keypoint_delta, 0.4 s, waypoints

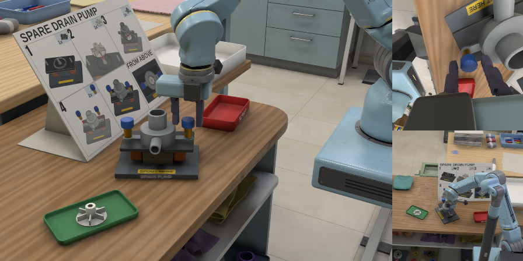R 3 438 899, 0 100 0, -98 0 22, 37. Camera 547, 0 46 89, 100 -1 0

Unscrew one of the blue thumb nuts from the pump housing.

R492500488469500462528499539
